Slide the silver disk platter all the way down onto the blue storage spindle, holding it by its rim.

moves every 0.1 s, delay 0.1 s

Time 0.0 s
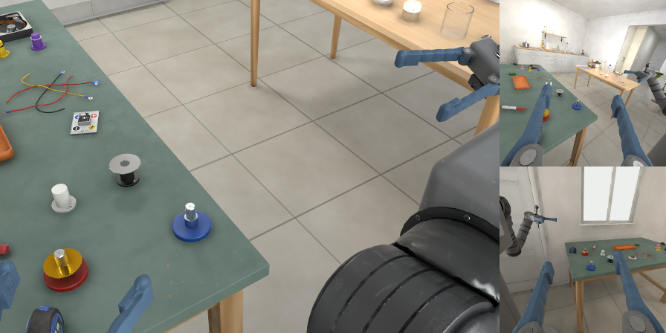C540 R570615437405507469468482593124e658665400 L456604331514507599599498486124e501664264

hold
L499501503
L498502509499501500500
L496504521498501501500
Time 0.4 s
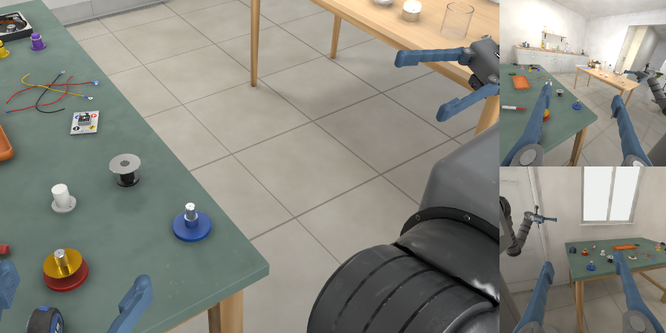C540 R570615437405507469468482593124e658665400 L456605331514507599599498486124e500664264

L493507534496502501500
L490510548495502502500
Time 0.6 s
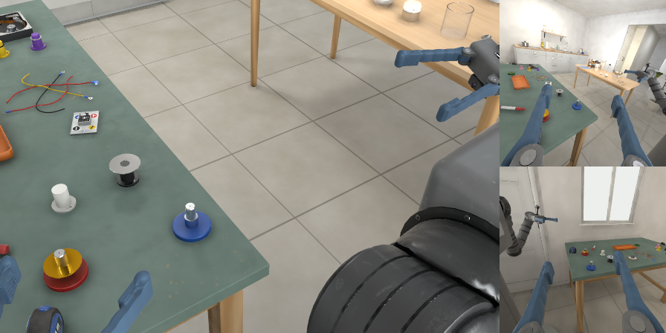C540 R570615437405507469468482593124e658665400 L456605335515508599599498485124e499664265

L488514558493503502500e474497516
L486517564493503502500e471496520
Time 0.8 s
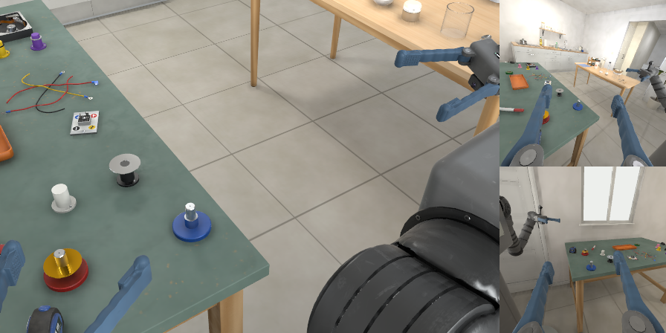C540 R570615437405507469468482593124e658665400 L454607343516511598599499484124e495663267

L486520566492503502500e469495522
L485521567492503503500e469494523
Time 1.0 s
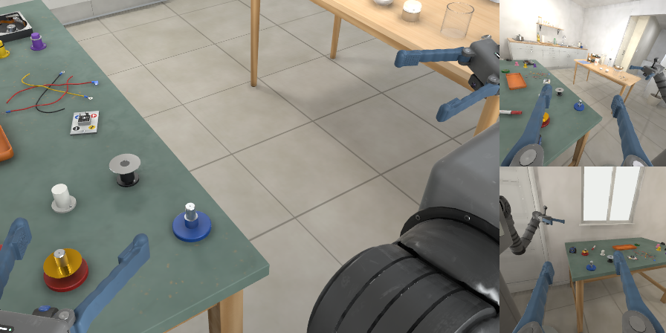C540 R570615437405507469468482593124e658665400 L452610353519515597598499481124e489663271

L485523567492503503500e468492524
L484525567492503503500e469491526
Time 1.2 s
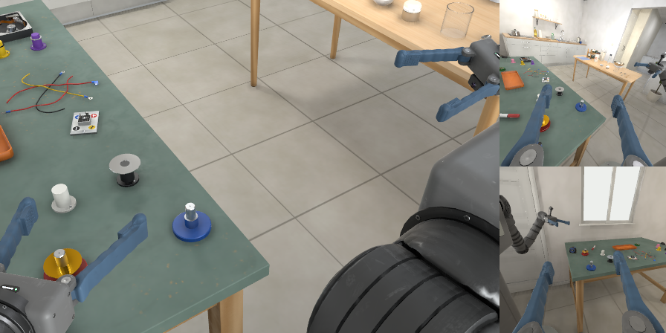C540 R570615437405507469468482593124e658665400 L450613364520520596598500479124e484661275

L485526566492503503500e470491529
L485527566492503503500e471491532
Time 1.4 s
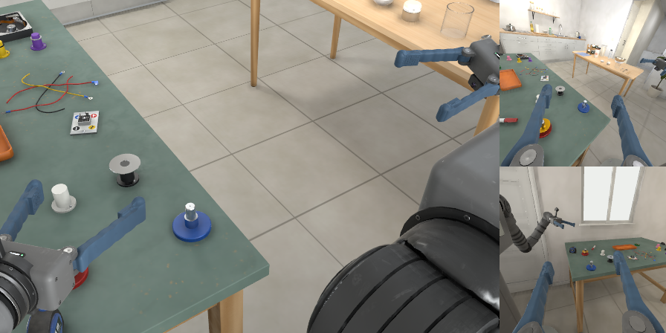C540 R570615437405507469468482593124e658665400 L448617375522524594597500477124e479660279

L485528565492503503500e472490534
L484530565492503503500e474489536
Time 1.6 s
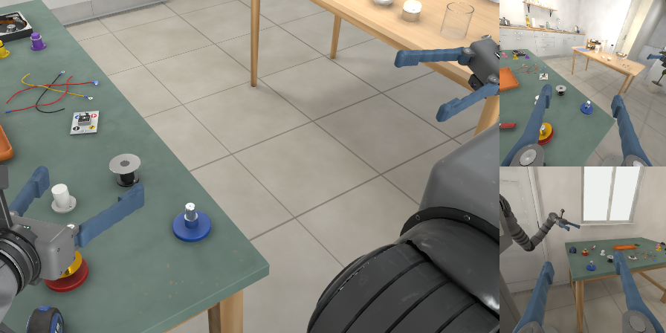C540 R570615437405507469468482593124e658665400 L445621385524529593597500475124e474658285

L484531564492503503500e476489539
L485532564492503502500
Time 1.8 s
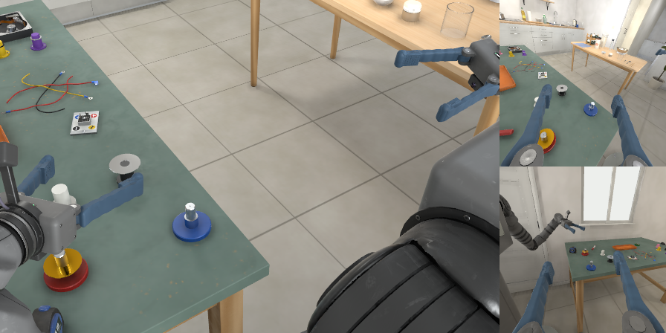C540 R570615437405507469468482593124e658665400 L443626396526533591596501472124e470656291

L485533564492503502500
L486535563492502503500
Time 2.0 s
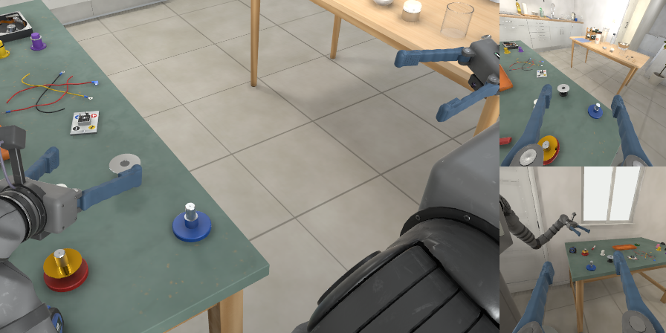C540 R570615437405507469468482593124e658665400 L441631406527537589595501470124e467654298

L486536562492502503500e486487548
L487538561492503503500e489486550
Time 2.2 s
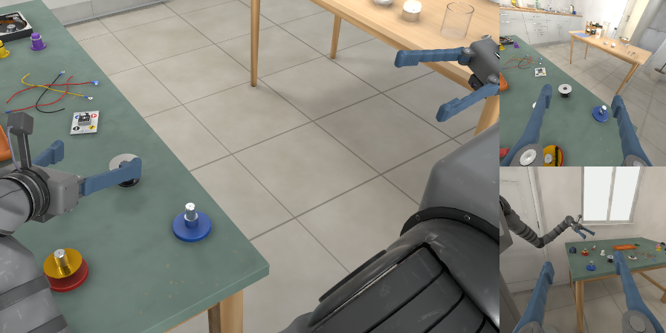C540 R570615437405507469468482593124e658665400 L439637416529541587595500469124e464652305

L487539561492503503500e491484553
L488541560492503503500e493482553
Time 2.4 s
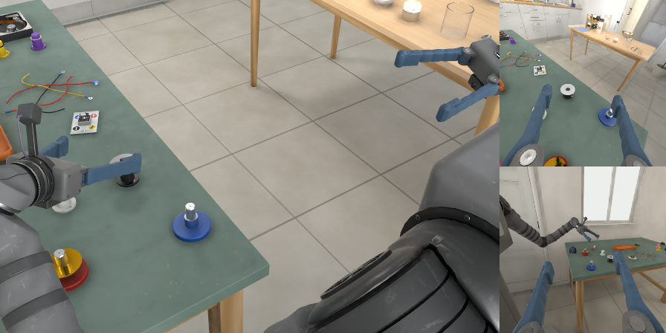C540 R570615437405507469468482593124e658665400 L437643426530545584594500466124e462649314

L490542559492503503500e496481554
L492542554493503503500
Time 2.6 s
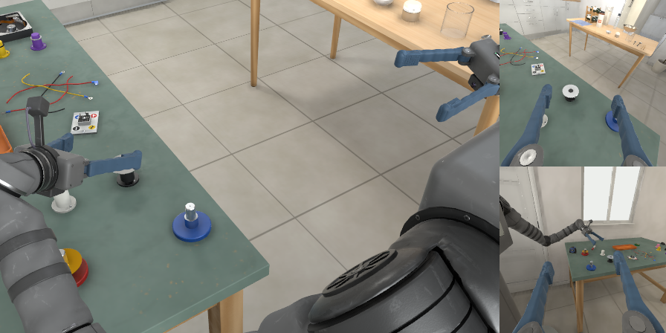C540 R570615437405507469468482593124e658665400 L435649435531549581593500464124e461646322

L495541548493502503500
L497536538494502503500
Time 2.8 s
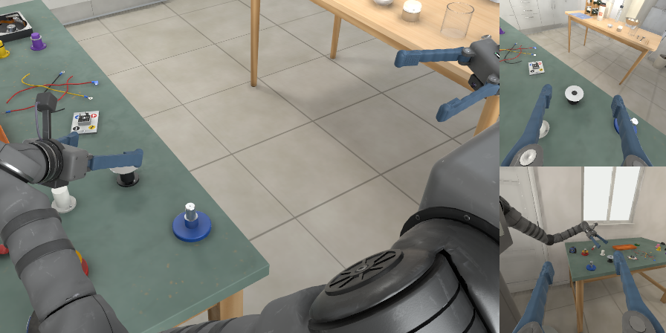C540 R570615437405507469468482593124e658665400 L433656444532553579593500462124e461643330

L500528527
L501518516
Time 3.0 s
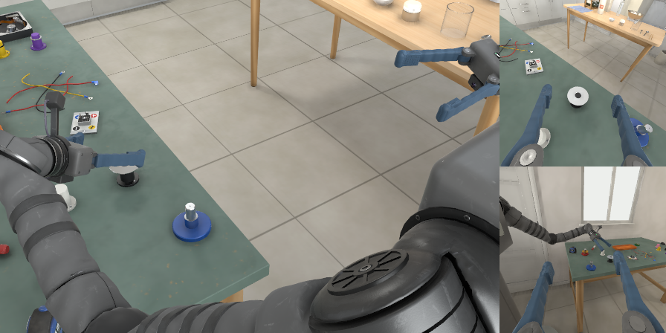C540 R570615437405507469468482593124e658665400 L433662450532556577592500461124e462640336

hold
hold
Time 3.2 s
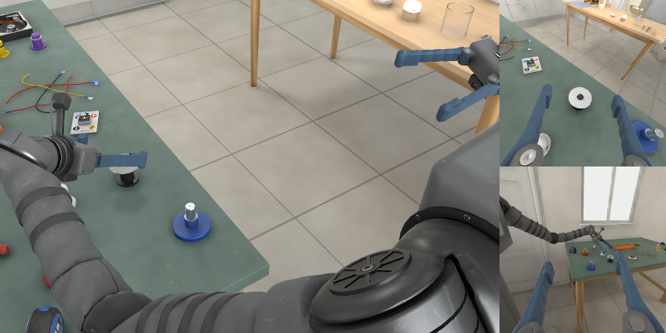C540 R570615437405507469468482593124e658665400 L433664452532556576592500461124e462640337

L500502501499500500500
hold
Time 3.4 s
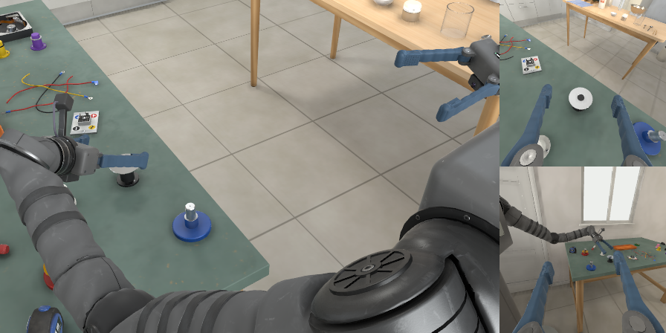C540 R570615437405507469468482593124e658665400 L433665453532557576592500461124e462640338

hold
L500500500500500500471
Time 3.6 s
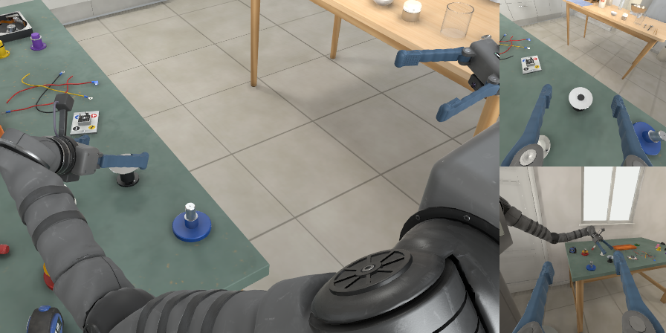C540 R570615437405507469468482593124e658665400 L433665453532557575592500461124e462640338

L501503502
L502506505
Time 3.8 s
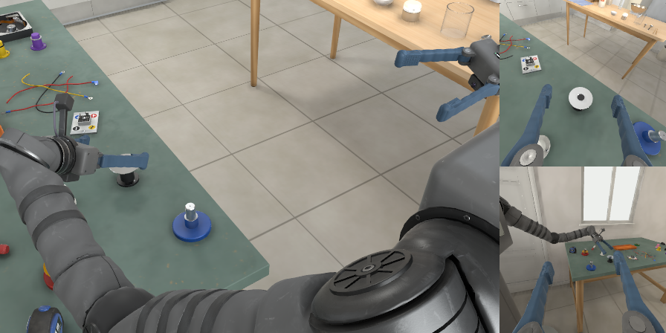C540 R570615437405507469468482593124e658665400 L434665453532557576592500461124e462640338

L505514510
L507521515
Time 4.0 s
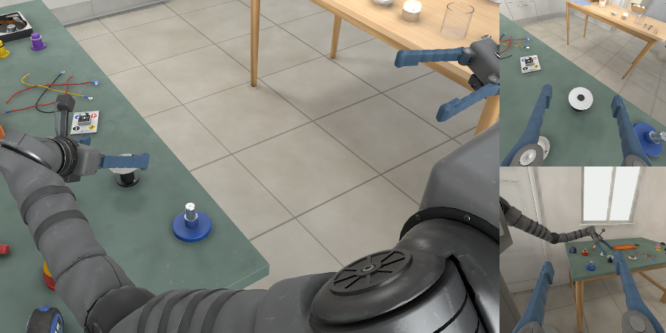C540 R570615437405507469468482593124e658665400 L434667454532557575592500461105e463640339

L508526518
L508528518
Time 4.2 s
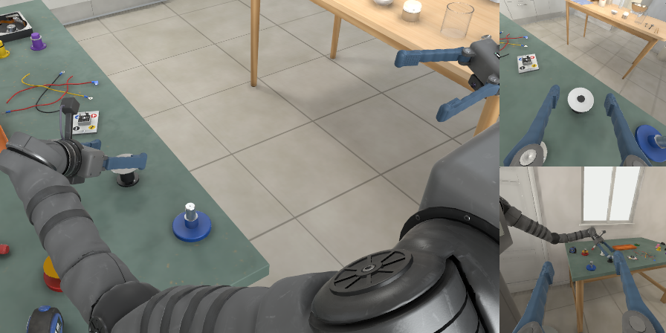C540 R570615437405507469468482593124e658665400 L435671457533557575592500460095e464640341

L506524514
L505518510
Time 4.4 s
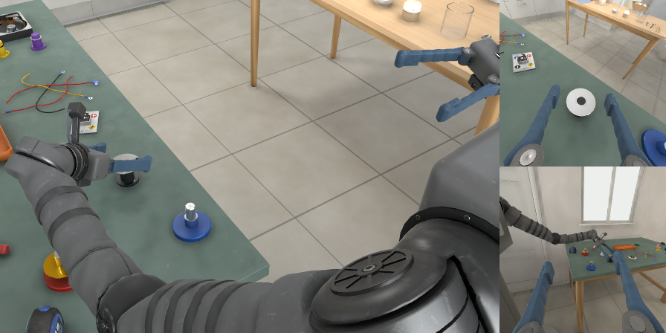C540 R570615437405507469468482593124e658665400 L437675460533557576592500460095e466639344

L502511505
hold
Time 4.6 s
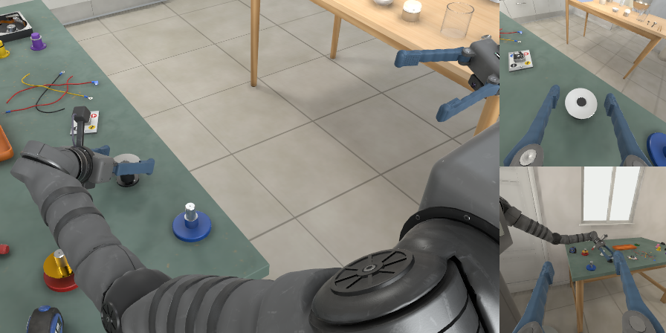C540 R570615437405507469468482593124e658665400 L437677461533557576592500461095e467639345

L500502501
L500500500500499500460
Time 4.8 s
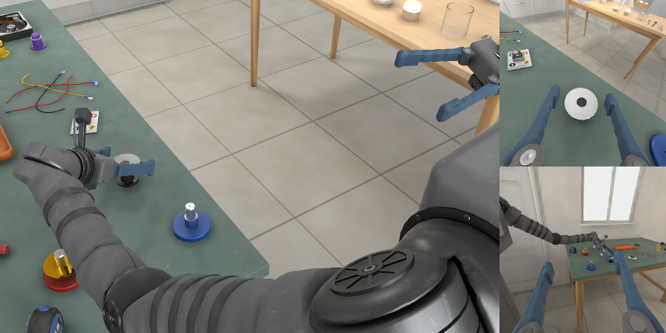C540 R570615437405507469468482593124e658665400 L437678461532557576592500461095e467639345

L500500500500500500460
L500500500500500500460
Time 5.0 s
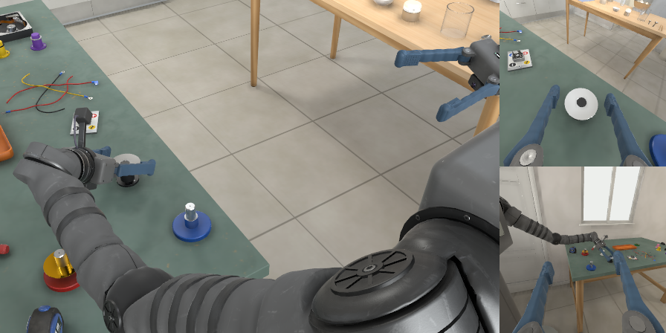C540 R570615437405507469468482593124e658665400 L437678461532557576592500461088e467639345

L500500500500500500460
L500500500500500500460
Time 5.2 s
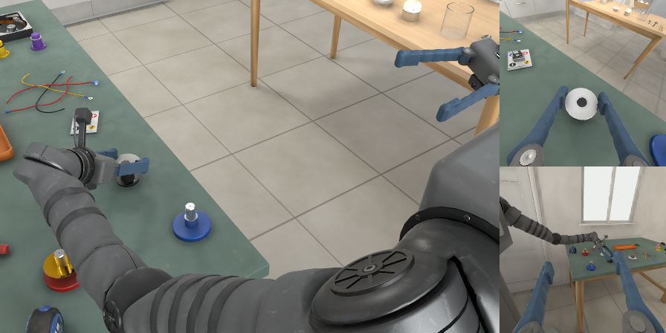C540 R570615437405507469468482593124e658665400 L437678461532557576592500461060e467639345

L500500500500500500490
L500500500500500500490
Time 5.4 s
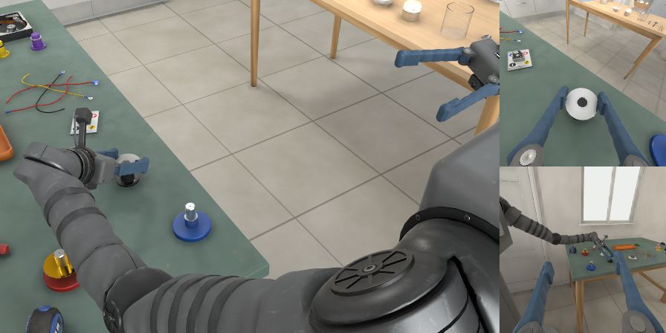C540 R570615437405507469468482593124e658665400 L437678461532557576592500461060e467639345

L500496500500500500490
L501490499e501502499
